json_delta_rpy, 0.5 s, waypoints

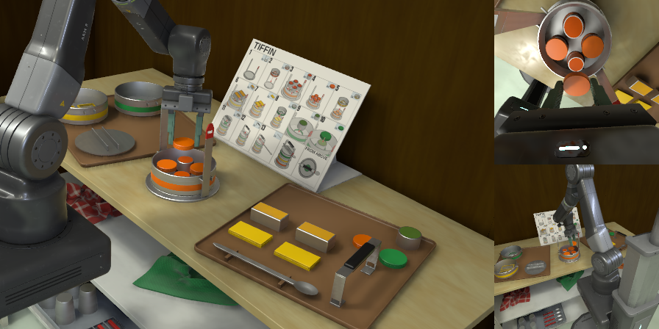R 469 30 899, -12 -12 -98, 72 -70 0, 49. Base. Camera -431 -1011 1552, 65 60 -46, 71 -69 10

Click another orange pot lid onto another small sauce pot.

{"arm": {"position": {"x": 0.7, "y": 0.8, "z": -25.9}, "rotation": {"roll": -2.2, "pitch": 1.7, "yaw": -0.1}, "grip": 0.33}, "base": {"forward": -0.2, "left": 0.0, "turn_left": 0.0}}
